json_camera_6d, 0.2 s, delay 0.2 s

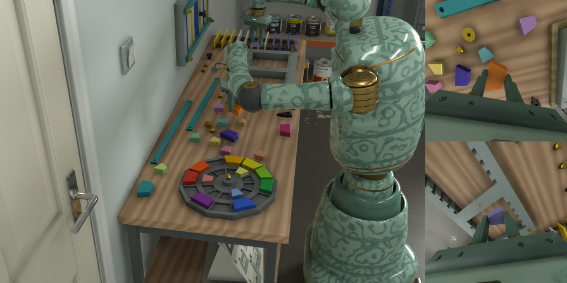R 193 -440 2261, 1 84 54, -84 -29 47, 32. L 82 -131 1908, 0 84 54, 66 -41 63, 36. Base. Camera 973, -1 -85 -53
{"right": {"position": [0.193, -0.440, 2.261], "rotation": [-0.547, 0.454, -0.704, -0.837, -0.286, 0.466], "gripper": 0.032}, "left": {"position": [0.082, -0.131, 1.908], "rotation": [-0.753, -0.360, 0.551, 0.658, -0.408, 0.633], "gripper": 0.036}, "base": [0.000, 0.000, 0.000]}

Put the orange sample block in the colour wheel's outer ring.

{"right": {"position": [0.193, -0.440, 2.261], "rotation": [-0.547, 0.455, -0.703, -0.837, -0.287, 0.465], "gripper": 0.019}, "left": {"position": [0.063, -0.088, 1.843], "rotation": [-0.294, -0.516, 0.804, 0.956, -0.165, 0.244], "gripper": 0.024}, "base": [0.000, 0.000, 0.000]}
